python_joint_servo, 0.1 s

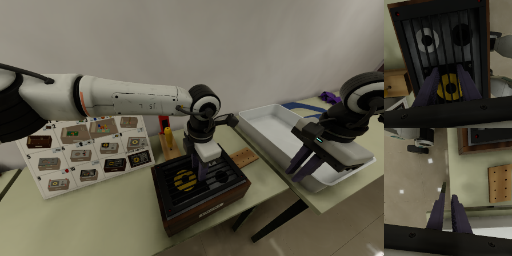R joints 94 89 -80 132 -81 100 -44, 300 -359 952, 0 0 -100, 100 -3 0, 15. L joints 105 -2 -101 87 -75 79 9, 389 -86 917, 1 0 -100, -97 -22 0, 39. Torso joints 326. Base. Camera 154 -16 1305, 76 -15 -63, -19 -98 0
right.servo_j([1.638, 1.549, -1.401, 2.307, -1.407, 1.749, -0.770])
right.gripper.move(0.015)
left.servo_j([1.830, -0.040, -1.766, 1.519, -1.302, 1.381, 0.163])
left.gripper.move(0.039)
torso.move(0.326)
base.move(0.000, 0.000, 0.000)

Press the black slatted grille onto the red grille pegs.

right.servo_j([1.637, 1.546, -1.402, 2.302, -1.408, 1.748, -0.772])
left.servo_j([1.810, -0.042, -1.785, 1.517, -1.318, 1.363, 0.163])
left.gripper.move(0.029)
